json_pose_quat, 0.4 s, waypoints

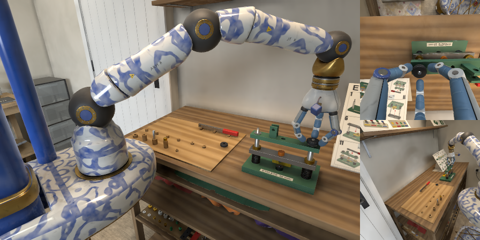R 542 -377 160, 0 1 -100, 32 95 1, 38, tips 0 -27 146, 23 14 146, -23 14 146. Base. Camera -104 -559 464, 59 72 -38, 76 -65 -6
{"arm": {"position": [0.542, -0.377, 0.160], "rotation": [0.001, -0.162, -0.987, -0.005], "gripper": 0.038, "thumb": [0.000, -0.027, 0.146], "index": [0.023, 0.014, 0.146], "middle": [-0.023, 0.014, 0.146]}, "base": [0.000, 0.000, 0.000]}

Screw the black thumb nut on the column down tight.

{"arm": {"position": [0.542, -0.378, 0.158], "rotation": [0.000, 0.291, -0.957, 0.001], "thumb": [0.000, -0.026, 0.146], "index": [0.023, 0.013, 0.146]}}
